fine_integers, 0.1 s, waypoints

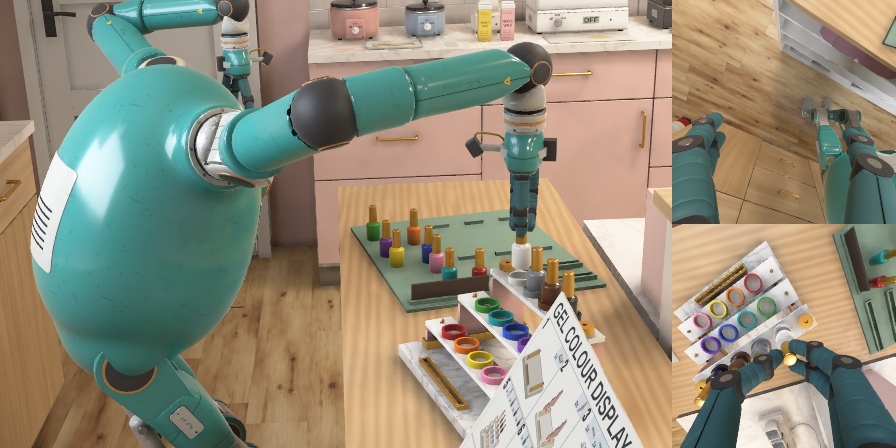R 388 -539 224, 3 5 -100, 62 79 5, 4, tips 0 -9 146, 12 13 147, -12 12 146. L 265 349 218, 0 0 -100, 0 -100 0, 126, tips 0 75 145, 12 -74 147, -12 -74 147. Base. Camera -430 -1718 750, 38 86 -34, 91 -42 -4
38781,-53928,22371,10194,29577,834,416,0,-860,14580,1151,1318,14689,-1152,1213,14620,26453,34950,21814,31398,5,-2,12610,0,7514,14545,1152,-7409,14653,-1152,-7409,14653,0,0,0

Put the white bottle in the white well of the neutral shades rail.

38832,-53859,22106,10196,29555,797,0,0,136,14163,1151,338,14305,-1152,579,14364,26496,34961,21826,31399,5,-7,12610,0,7516,14544,1151,-7410,14652,-1152,-7410,14652,-9,-34,-1
